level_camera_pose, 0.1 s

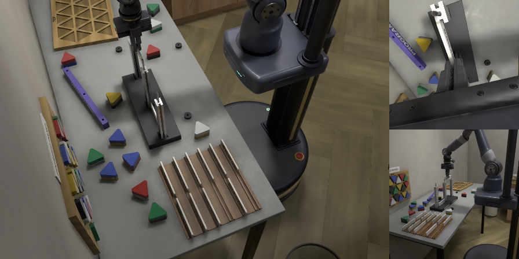R -202 914 983, 1 100 -1, 93 0 37, 4. Base. Camera 1167, -1 82 57, 100 1 0
R450728496501600499593500537004 B500500500

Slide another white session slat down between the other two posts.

R449733496500600499593500537000
